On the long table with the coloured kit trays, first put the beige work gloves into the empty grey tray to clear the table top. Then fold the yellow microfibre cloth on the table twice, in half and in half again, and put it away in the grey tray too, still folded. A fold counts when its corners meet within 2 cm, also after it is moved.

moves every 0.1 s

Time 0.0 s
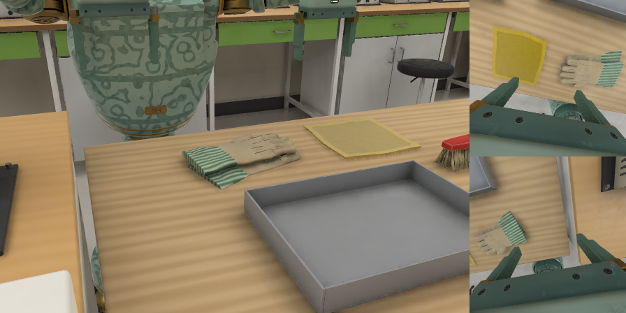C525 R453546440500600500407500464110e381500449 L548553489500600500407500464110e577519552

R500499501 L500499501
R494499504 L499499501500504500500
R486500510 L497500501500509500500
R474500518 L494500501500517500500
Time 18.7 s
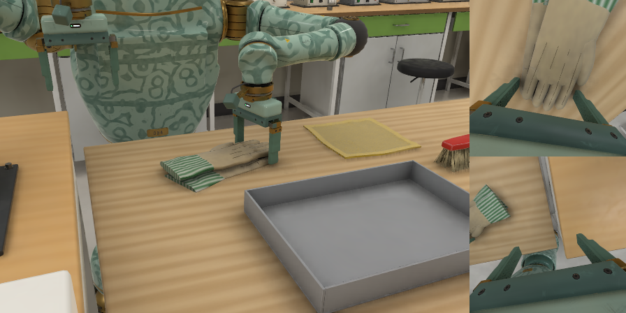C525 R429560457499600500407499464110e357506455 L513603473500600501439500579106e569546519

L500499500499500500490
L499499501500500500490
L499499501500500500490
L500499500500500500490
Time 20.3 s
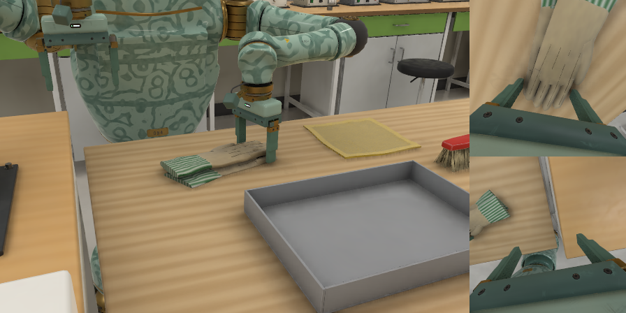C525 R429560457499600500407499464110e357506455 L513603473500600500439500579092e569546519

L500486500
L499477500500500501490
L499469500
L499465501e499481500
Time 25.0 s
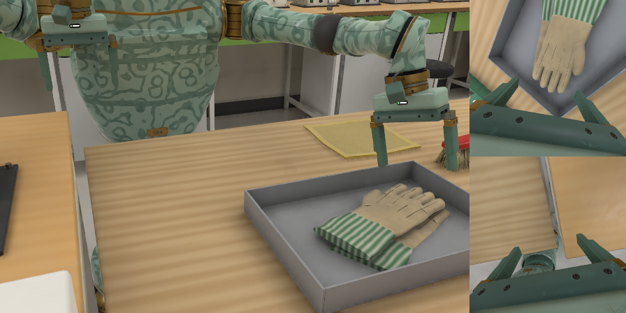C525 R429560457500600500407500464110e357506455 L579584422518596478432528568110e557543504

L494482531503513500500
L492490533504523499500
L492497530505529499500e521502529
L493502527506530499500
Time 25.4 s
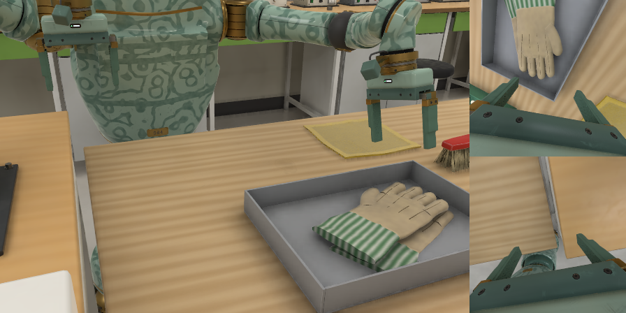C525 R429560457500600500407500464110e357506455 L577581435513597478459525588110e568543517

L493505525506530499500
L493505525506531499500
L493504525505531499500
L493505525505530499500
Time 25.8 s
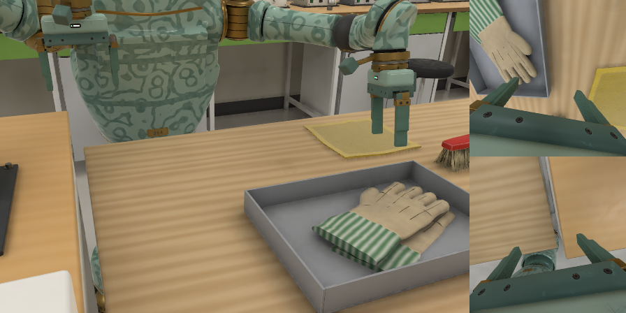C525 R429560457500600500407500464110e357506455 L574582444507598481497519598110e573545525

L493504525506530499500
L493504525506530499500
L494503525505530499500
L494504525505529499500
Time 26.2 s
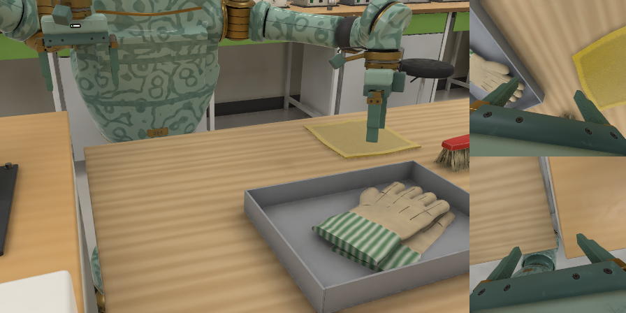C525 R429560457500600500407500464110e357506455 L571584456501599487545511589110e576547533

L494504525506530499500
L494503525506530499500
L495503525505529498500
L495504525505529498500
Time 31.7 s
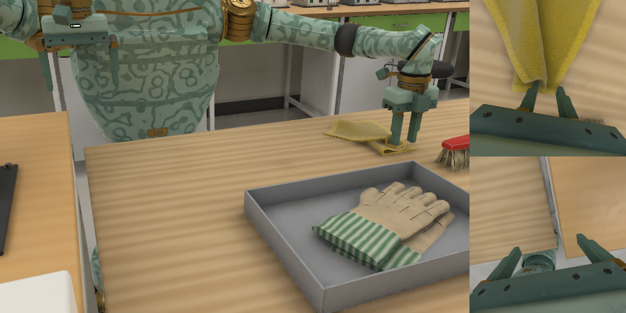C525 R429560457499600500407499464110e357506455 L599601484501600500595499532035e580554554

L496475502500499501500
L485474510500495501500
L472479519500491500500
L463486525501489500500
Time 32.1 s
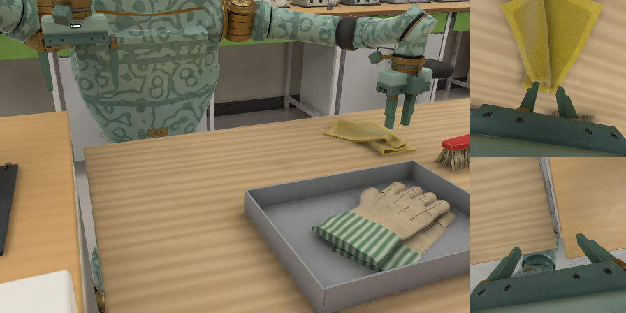C525 R429560457499600500407499464110e357506455 L594592487500600500593500537035e581550559

L458490528500488500500
L457492529500487501500
L458492529500487501500
L461492526501489501500
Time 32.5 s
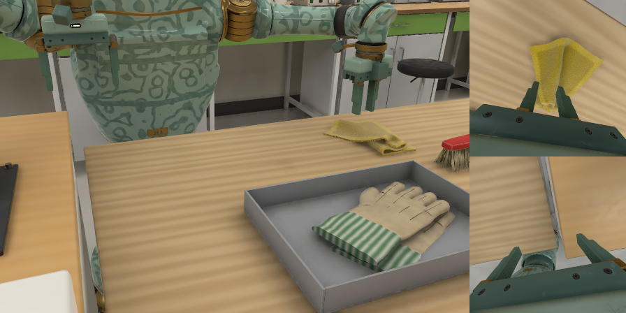C525 R429560457499600500407499464110e357506455 L575587500501600500584499555035e580544572

L467494522501491501500
L476496516500493501500
L483497511500495501500
L491498506
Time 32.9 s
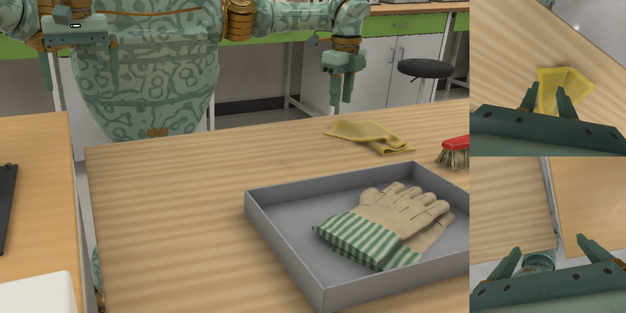C525 R429560457499600500407499464110e357506455 L565585508501600500577499563035e579541578

hold
L499500501
hold
L499501500
L500509500
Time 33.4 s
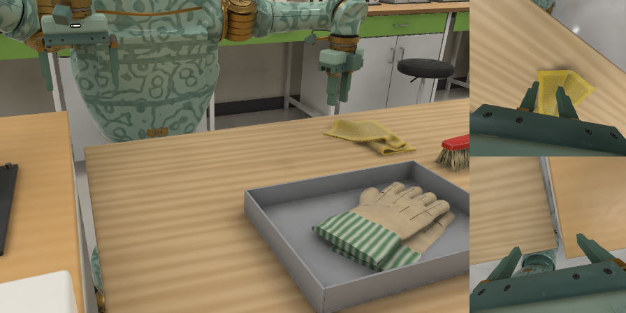C525 R429560457499600500407499464110e357506455 L564585508501600500577499564035e579541579

L500518500500500501500
L501526500
L500531500
L500529500
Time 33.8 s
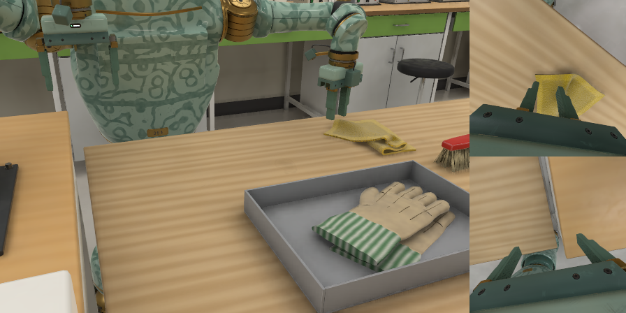C525 R429560457499600500407499464110e357506455 L564596508499600501577500564035e578542579

L500524501
L500516501
L500510500
L500504500
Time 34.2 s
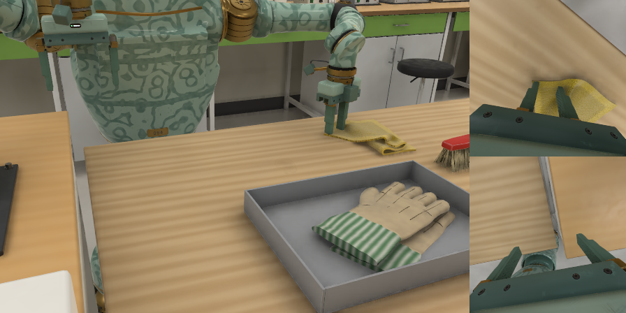C525 R429560457500600500407499464110e357506455 L564604508499600501577500564035e578543579

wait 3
L500501500
hold
hold
L500502500
hold
L500501500
hold
hold
L500502500500500500490
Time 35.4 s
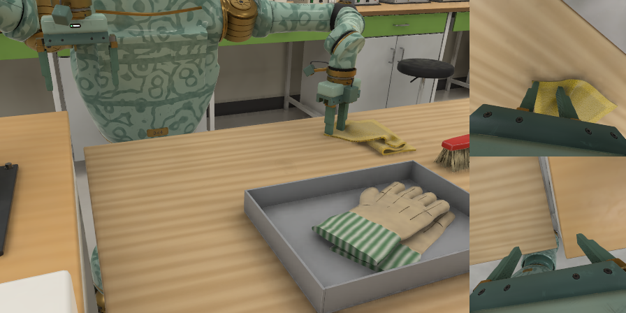C525 R429560457500600500407500464110e357506455 L564604508499600500577500564035e578543579

L500502500500500500490
L500502500500500500490
L500503500500500500490
L499502501500500500490
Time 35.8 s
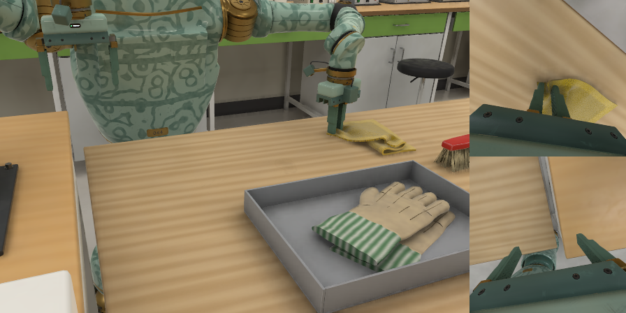C525 R429560457500600500407500464110e357506455 L564604508500600500577500564015e578543579

L499502501500500500492
L500503500500500501492
L500502500
L500502500500500500500
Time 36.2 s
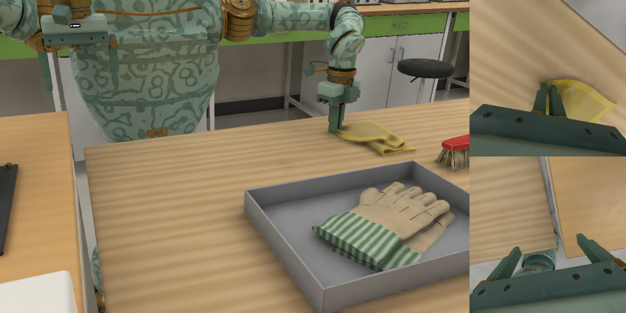C525 R429560457500600500407500464110e357506455 L564604508499600500577500564007e578543579

hold
hold
L504493503
L508484507
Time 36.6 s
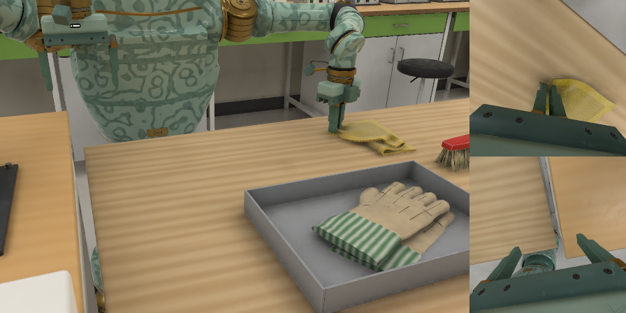C525 R429561457499600500407499464110e357506455 L564603509500600500577500564007e578543580

L513477510
L517474514
L522477516
L524484518
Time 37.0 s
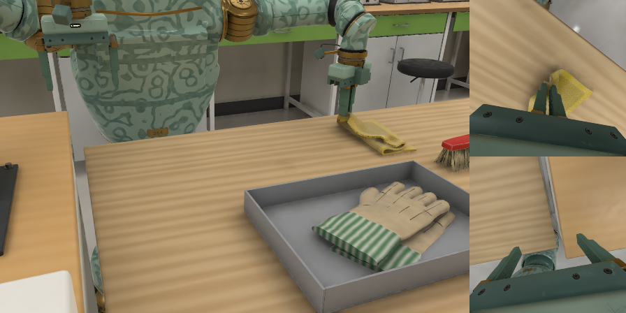C525 R429560457500600500407500464110e357506455 L572593514500600500577500564007e576538586

L526495520
L527505520
L524515518
L520521515
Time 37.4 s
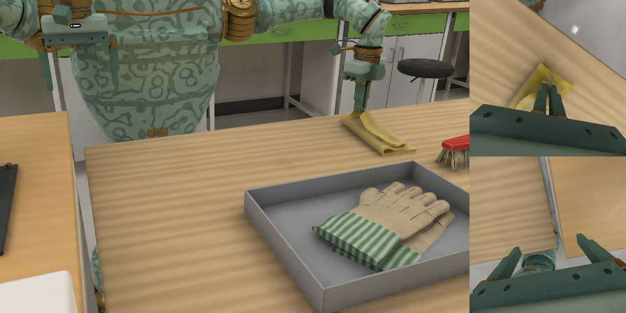C525 R429560457500600500407500464110e357506455 L583595521499600500577500564007e573534593

L515520511
L509515508
L504508504
hold
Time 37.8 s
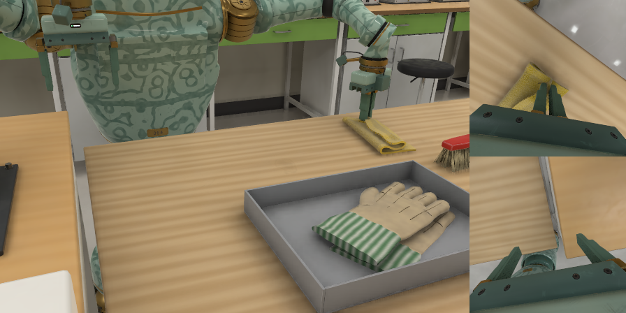C525 R429560457500600500407499464110e357506455 L587601525499600500577500564007e572533595

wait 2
L500499501500500500530
hold
L500498500
L500495500
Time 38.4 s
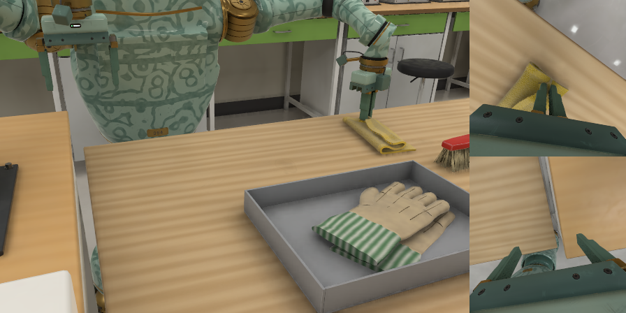C525 R429560457499600500407499464110e357506455 L587601525499600500577500564008e572533595

L500485500
L500475497500497500500
L502475488500488500500
L505480478500479500500
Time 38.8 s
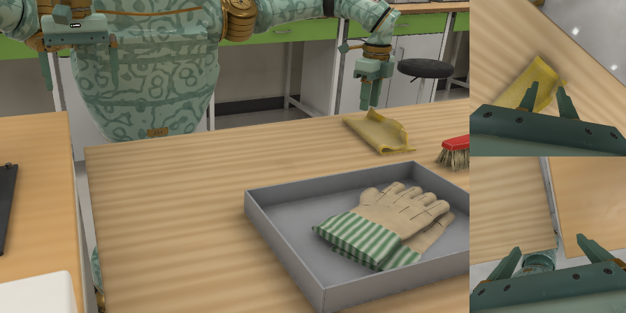C525 R429560457500600500407499464110e357506455 L588592521500600500569500572037e573533593

L507487471500473500500
L508491468500470500500
L508493467500469500500
L508494467500469500500
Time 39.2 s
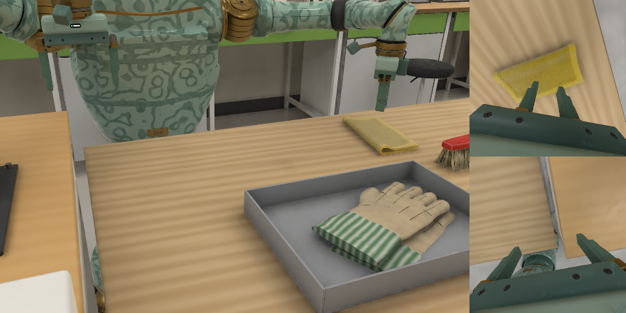C525 R429560457499600500407499464110e357506455 L591588509499600500537500593037e578541580

L507494468500469499500e508515464
L507493469500470499500
L507493472500473499500
L505495477499478500500
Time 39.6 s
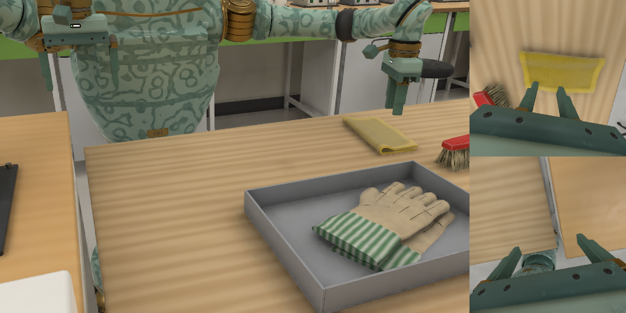C525 R429560457499600500407499464110e357506455 L595586494499600501490499600037e581546565

L504496483499483499500
L503497489500488499500
L501499495500494500500
L500499499
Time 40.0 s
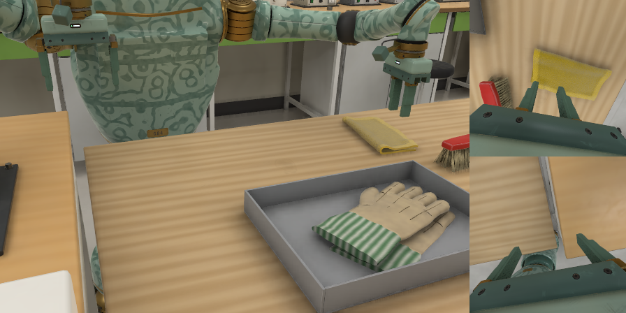C525 R429560457499600500407499464110e357506455 L595585490500600500476500597037e581547559

hold
hold
L501508497500501499500
L501518495500502499500
L502527493500503500500
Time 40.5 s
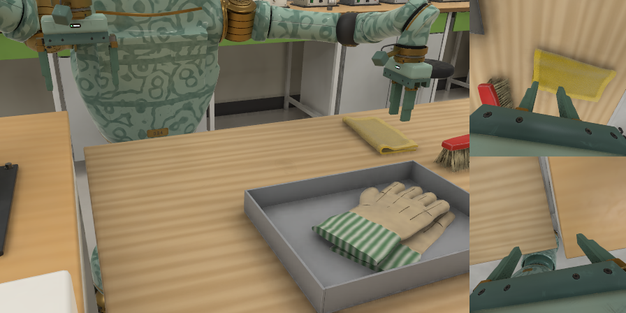C525 R429560457499600500407499464110e357506455 L596587489500600500477500597037e581549559

L502531493
L501529495
L500523499499501499500
L500515500
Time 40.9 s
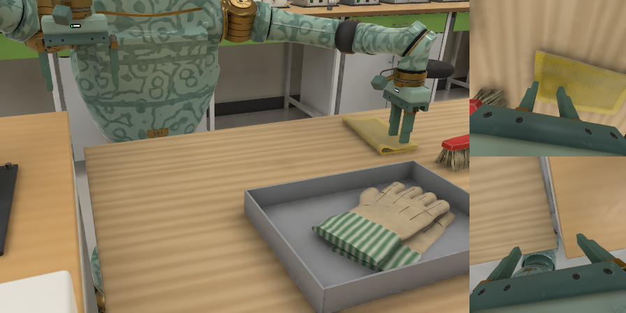C525 R429560457499600500407499464110e357506455 L596601487500600500480500598037e580553558

L500509501
L500505501
hold
hold
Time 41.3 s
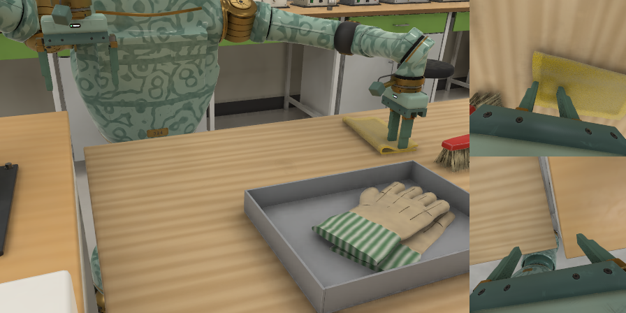C525 R429560457500600500407500464110e357506455 L596603487501600499480501598037e580554558

L500501500501500500490
L500502500501500500490
L500503501500500500490
L499503501500500500490
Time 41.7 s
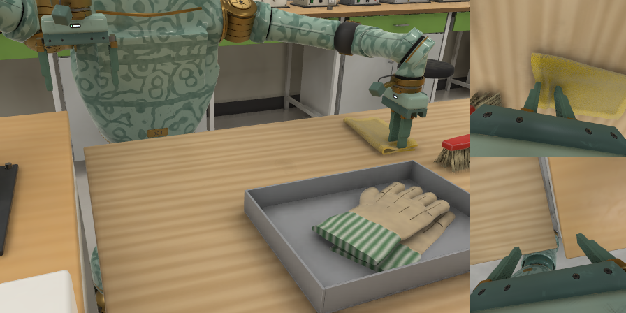C525 R429560457500600500407500464110e357506455 L596603487501600500480501598018e580554558

L500502501500500500490
L500502500500500500491
L499502500500500500491
L499503500500500500495
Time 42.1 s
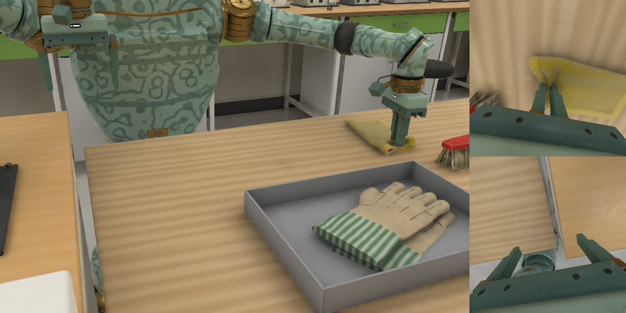C525 R429560457500600500407499464110e357506455 L596603487501600500480501598010e580554558

L500503500500500501495
hold
hold
L499492505
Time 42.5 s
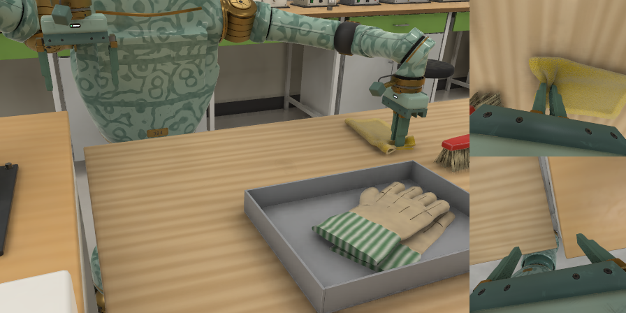C525 R429560457500600500407500464110e357506455 L596603487500600500480500598008e580554558

L497484511
L496477518
R499499501 L494472522
L494474527
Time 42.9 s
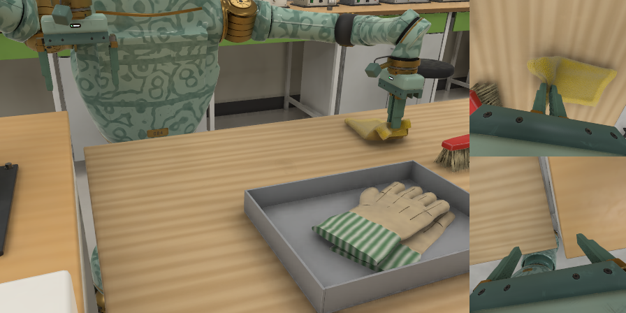C525 R429560457499600500407499464110e357506455 L595593495501600499480501598008e581549565

L494481530
L493491533
L493502534
L494512532
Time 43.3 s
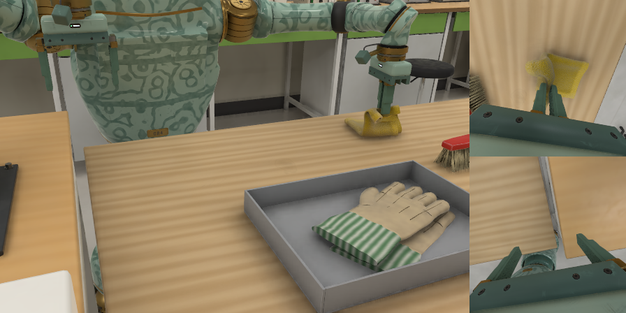C525 R429560457499600500407500464110e356506455 L592591509501600499480501598008e579542579

L495519528
L496519520
L497516513
L498509507
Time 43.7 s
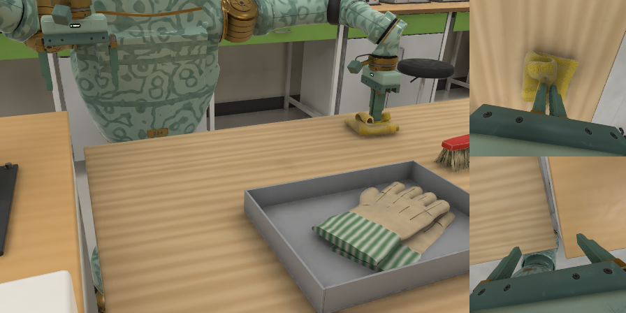C525 R429560457499600500407500464110e356506455 L591599516500600500480500598008e576537587

hold
hold
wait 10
L500496497
L500492495
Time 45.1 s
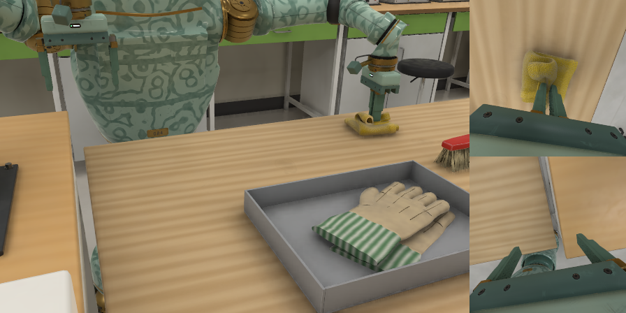C525 R429560457499600500407499464110e356506455 L591598516500600500480500598008e576537587

L500495495
L499501497
L499505499
L500507501
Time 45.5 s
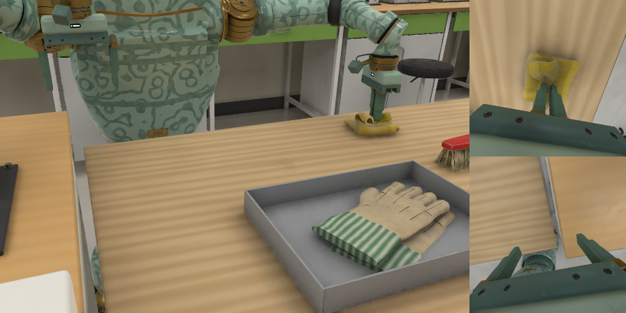C525 R429560457499600500407499464110e356506455 L590598515500600500480500598008e576538586

L500505501
hold
hold
L500500500500500500515
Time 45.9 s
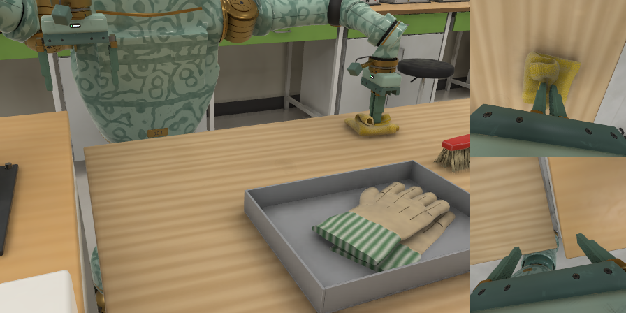C525 R429560457500600500407499464110e356506455 L590599515500600500480500598008e576538586

L500499500
L500498500
L500496500
L500487500
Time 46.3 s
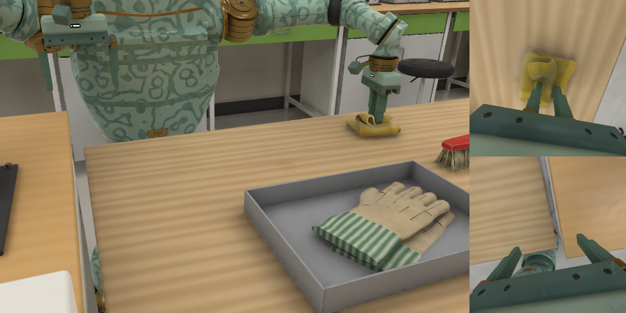C525 R429560457499600500407499464110e356506455 L591598515500600500480500598023e576538586

L499478500
L498474500
L498474500
L498478500
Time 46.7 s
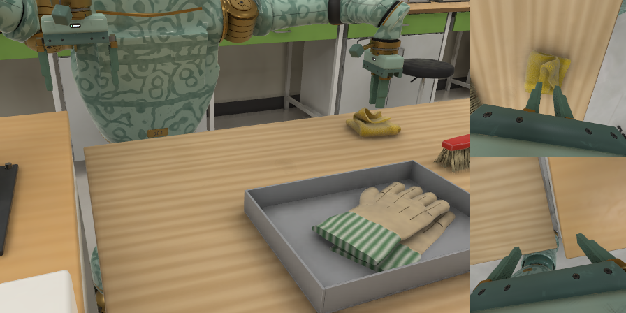C525 R429560457499600500407499464110e356506455 L590587515500600500480500598023e576537586

L498482500
L498490500
L499496500
hold
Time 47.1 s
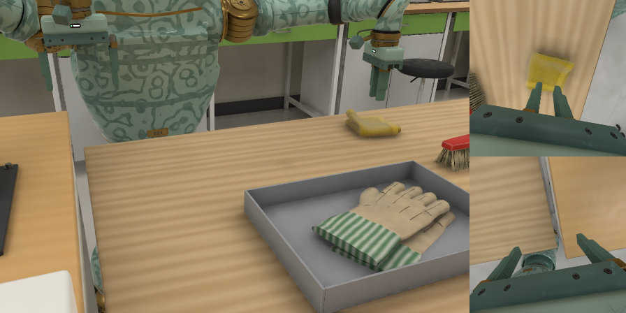C525 R429560457499600500407499464110e356506455 L590584514500600500480500598023e576537586

hold
hold
L499509500500499500529
L498518500
L498526500500499500500
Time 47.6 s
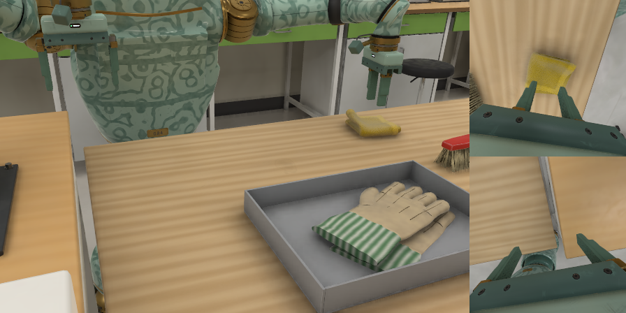C525 R429560457499600500407499464110e356506455 L589586514500600500479500598043e576538586

L498529499500499500500
L498527500
L499522500
L500515500
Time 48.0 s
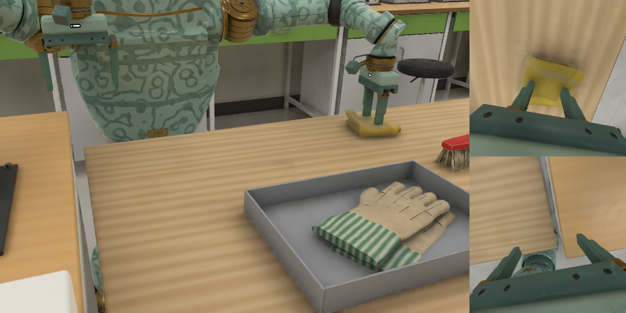C525 R429560457499600500407499464110e356506455 L589599514500600500478500598052e576538586

L500510501
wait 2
L500501500
hold
L500501500500500500490
